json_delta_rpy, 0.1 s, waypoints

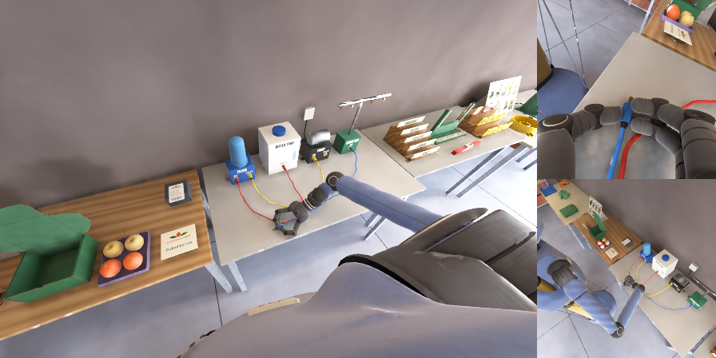R 499 -260 15, -1 79 -61, 95 20 25, 11, tips 0 -17 158, 15 15 160, -15 17 161. Base. Head -24 49. Camera 123 -39 890, 60 -26 -76, -41 -91 0

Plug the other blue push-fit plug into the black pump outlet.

{"arm": {"position": {"x": -0.9, "y": -0.3, "z": -0.5}, "rotation": {"roll": 0.5, "pitch": -0.2, "yaw": 0.4}, "grip": 0.03, "thumb": {"thumb_x": 0.0, "thumb_y": 1.5, "thumb_z": -0.2}, "index": {"index_x": 0.0, "index_y": -3.6, "index_z": 0.0}, "middle": {"middle_x": 0.0, "middle_y": -4.8, "middle_z": -0.6}}, "base": {"forward": -0.1, "left": 0.0, "turn_left": 0.0}}
